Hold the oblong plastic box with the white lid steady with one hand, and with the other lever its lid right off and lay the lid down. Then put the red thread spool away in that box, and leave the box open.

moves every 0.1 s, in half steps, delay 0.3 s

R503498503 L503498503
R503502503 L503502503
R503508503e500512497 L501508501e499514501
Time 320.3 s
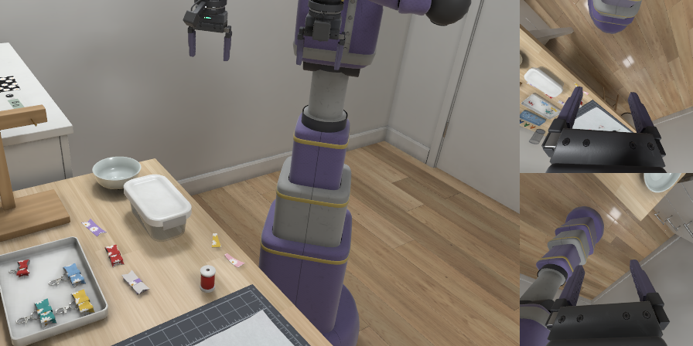C531 R481599531500600500402500521068e463559584 L538592508500600500598500479068e590550487

R501516501e501526496 L503518500e499526501
R501524501e501534496 L504526501e499536499
R501534501e501542496 L504534501e499542499
R501542501e504552496 L501542501e497548500
R501548501e506556497 L501548501e497552500
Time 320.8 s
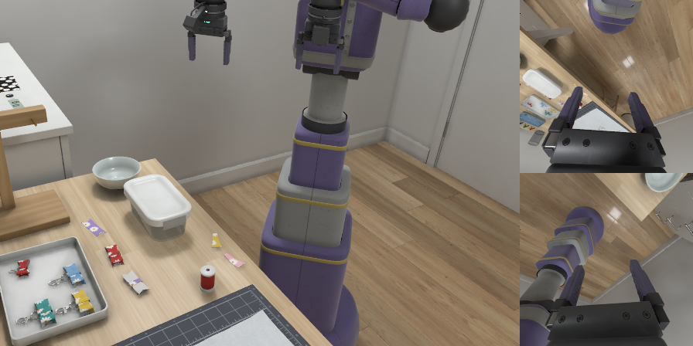C531 R481602531500600500402500521068e464562584 L538595508500600500598500479068e590553487

R503550503501500499500e504552496 L503548503e499554499
R503548503503500500500e500546494 L503544503e499552499
R501542501e497540494 L503540503e499546499
R501540501e497538494 L503540503e497544497
R503542503501500499500e497540494 L501540501e497546497
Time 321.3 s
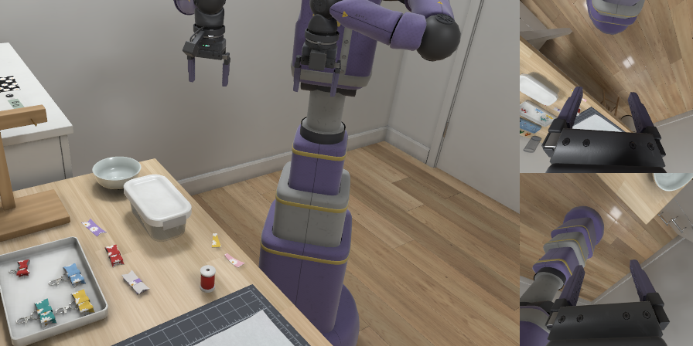C531 R480615531501600501402500521068e465576584 L538608508500600500598500479068e590567487

R503544503503500500500e497540494 L501540501e497548497
R503544503e497538494 L503542503e499546499
R503540503503500500500e497538494 L503538503e497544497
R503542503e497538494 L504538501e497544497
R501540501e497538494 L503538500e497544497
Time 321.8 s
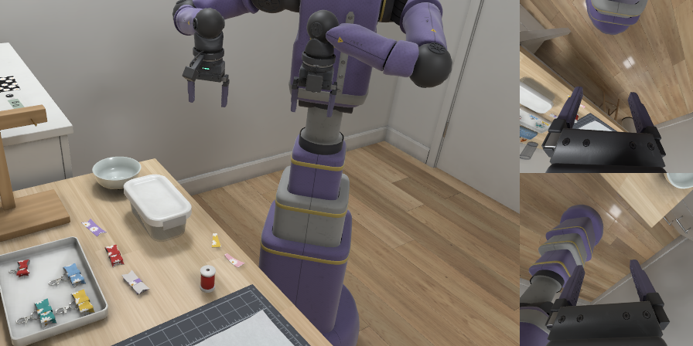C531 R480628531500600503402500521068e465588583 L538619508500600500598500479068e589580486

R501542501501500499500e497540494 L501540501e497546497
R503544503503500500500e499540493 L503542503e497546497
R503540503503500500500e497538492 L503538503e497544497
R501540501e496536493 L501536501e496544496
R501544501503500500500e497540494 L501540501e496546496
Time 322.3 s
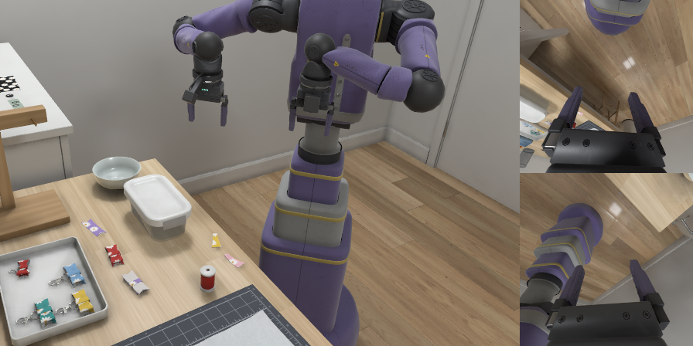C531 R480640531501600505402500521068e465599582 L538631508500600500598500479068e589593486

R503540503e497540492 L501538501e497544497
R503540503503500500500e497536494 L503538503e497544497
R503540503e497534494 L503536503e499542496
R501538501501500499500e496534493 L503536503e497542494
R501540501503500500500e496538493 L501538501e496546496
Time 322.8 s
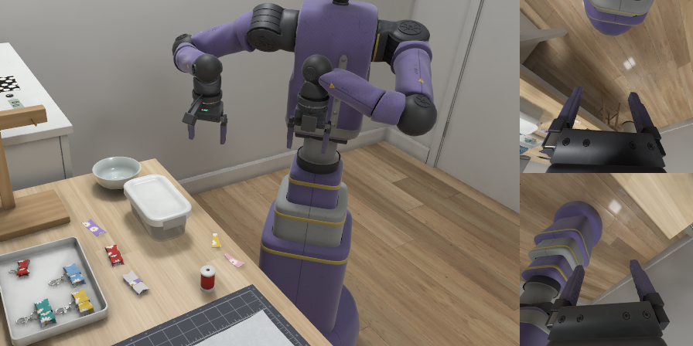C531 R481652531501600507402500521068e464610581 L538642508500600500598500479068e588606485

R501542501503500500500e497538492 L503536500e496546496
R503538503503500500500e499538493 L503534503e496544496
R503530503503500500500e497536494 L503528503e494538494
R501522501501500499500e496528493 L501520501e494530494
R501512501e497516494 L501510501e496518496
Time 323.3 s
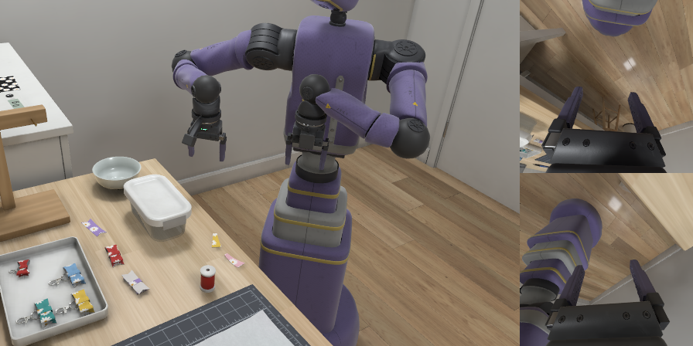C531 R481664531502599510402500521068e464621580 L539653508500600500598500479068e587618484

Le500506500
hold
hold
hold
R507506496498500490489e494494497 L491502497501496504478
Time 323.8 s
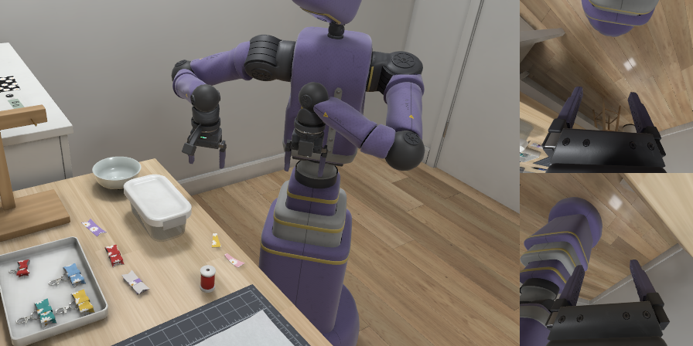C531 R481668531503599511402500521068e464627580 L538656508500600500598500479068e586625483

R513512487496498479478e491488494 L480504495503490511460e506496497
R522510474494490469500 L465506491509484520460e511488494
R534504463494484463479 L450508488513480527460e511494497
R533494457495478468500 L443508484513476530465
R528484457497474475500 L442506482512474531500
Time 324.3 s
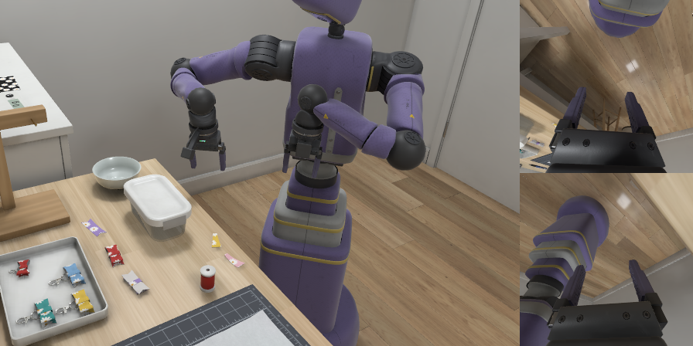C531 R482670529514599509403512519058e463626580 L535657507494600502599506484051e586625482

R522476457497472480500 L443508484512476531485
R511468460498474490500e491502438 L447506485512478528500
R502462463500474500500 L452504486512478528500
R501460462499470504500 L452506486510478527500
R488456452493468510500e509522425 L442506482512474531500
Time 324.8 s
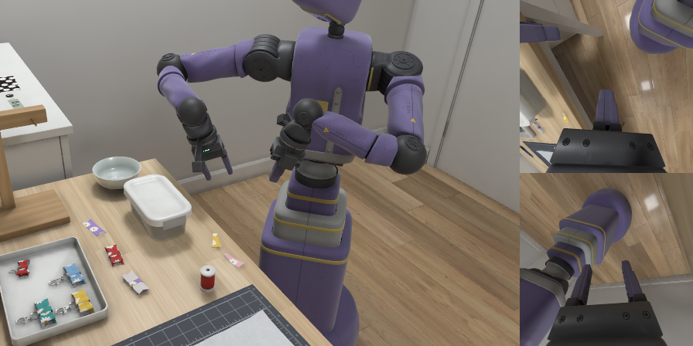C531 R489667517535593513407536497044e457619566 L519659502466594510594533508000e588628484

R472450440489466514500e505494424 L432506478515470537500
R458452434486470514500e502476432 L428506477516468538500
R451460433482476516500e499466449 L430506477516468538500
R443468433476480513500e497464466 L432506478516470538500
R438476434473484510500e497466477 L435504478513470538500
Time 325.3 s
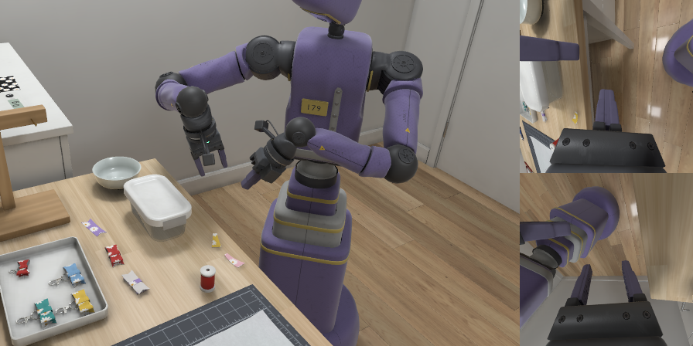C531 R485654502523596518410528467044e458625548 L502661496439579509576555535000e586636488

R436482437472490509500e498472484 L438502478515470537500
R437488439470494505500e501484484 L442502479515472534500
R443492447473496505500 L450504482510476530500
R453496457476498505500 L459502485509480525500
R467496468480498503500 L473500490507486518500
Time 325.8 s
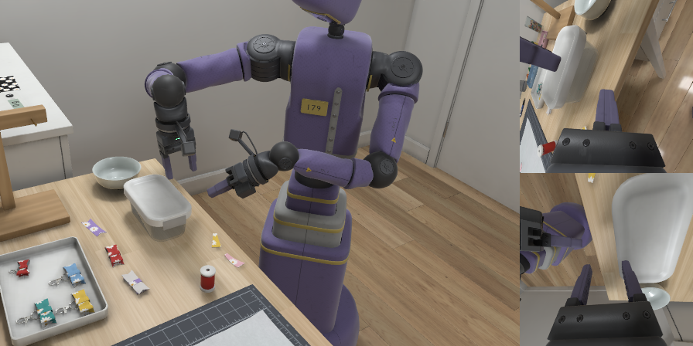C531 R468648484513599499414511449044e457615539 L483663489415553498540568561000e579645497

R480498480487500502500 L486498495504490510500
R491498492493500501500 L493498499503494506500
L499498501
hold
hold
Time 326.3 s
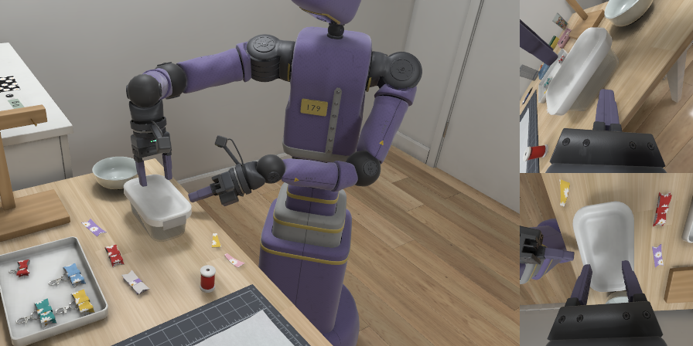C531 R458647474511598484416501446044e458615537 L474664486408538489520568571000e572649505

hold
hold
R504496504 L504496504
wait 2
L503498503
hold
R503500503
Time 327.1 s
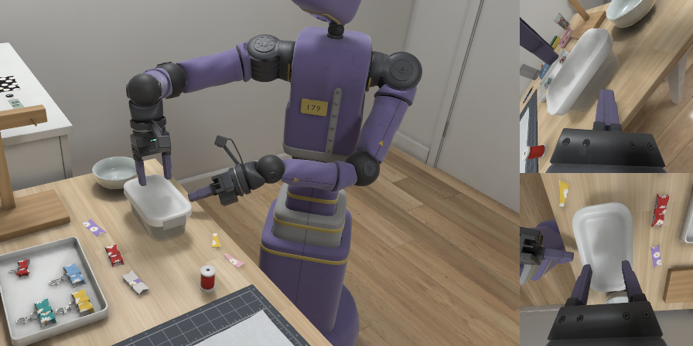C531 R458647474511598483416500446044e458615537 L474664486408538488519568571000e572650505

R506508503 L500498500
R506520503 L494500497
R504530501 L491500494
R503534503 L491500494
R503528503 L491500494499498501500
R503518503 L493500496
R503508503500498500500 L494500497
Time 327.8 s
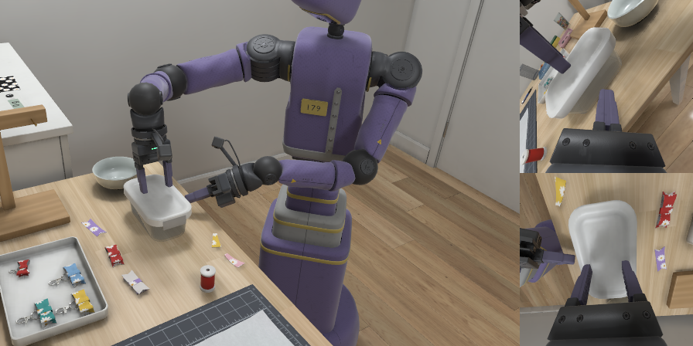C531 R458652474511598483416500446044e458616538 L472664485408538488519568571000e571648505

R503502503500498500520 L497498500
L499498499
L497498497
L496498499
L496498499
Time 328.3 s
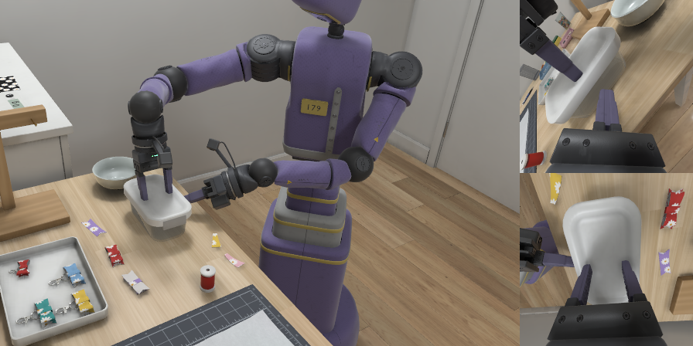C531 R458656475511598483416500446044e458617538 L470665483408537487518568571000e568647505

L496496499
L496498499
L499498499
L500498500
hold
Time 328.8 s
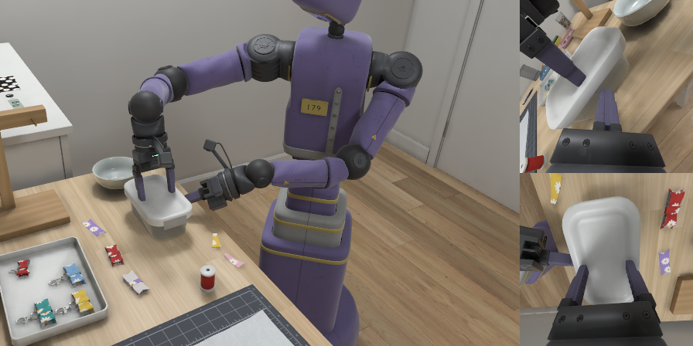C531 R458656475511598483416500446056e458617538 L468664482408537487518568571000e566645504

L501496501
hold
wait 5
R506500503501500499500 L499498501
R507498504504500496500 L497498500
R510496507504500493500 L497500500
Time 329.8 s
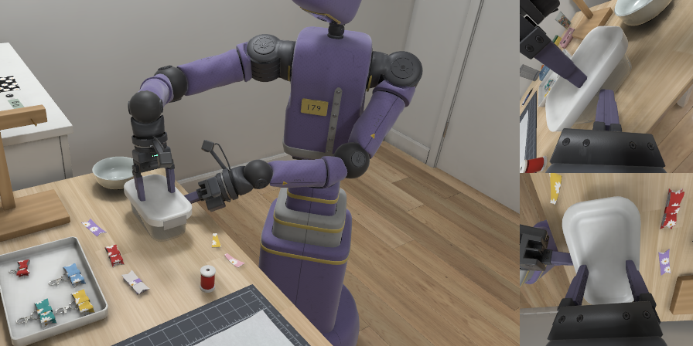C531 R458656475511598483416500446056e458617538 L467665481408537487518568571000e565644504

R513494507504500493500 L496502499
R514492508506498491500 L497506500
R513492510506498491500 L496504501
R511496508
hold
